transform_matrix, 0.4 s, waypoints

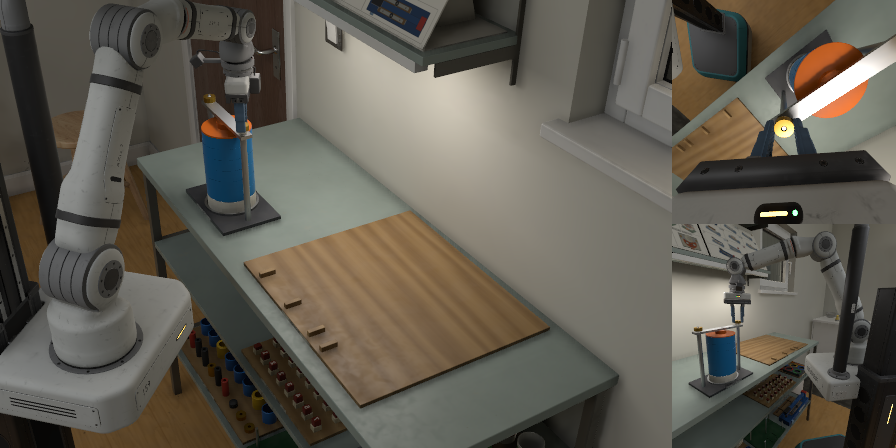R 149 558 265, 0 1 -100, -24 97 1, 27. Base. Camera 764 -1030 1099, -20 81 -54, 97 25 0
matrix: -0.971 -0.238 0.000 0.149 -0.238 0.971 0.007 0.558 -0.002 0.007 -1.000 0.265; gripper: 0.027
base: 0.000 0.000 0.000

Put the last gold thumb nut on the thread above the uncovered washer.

matrix: -0.815 0.579 0.001 0.149 0.579 0.815 0.008 0.558 0.004 0.007 -1.000 0.262; gripper: 0.000
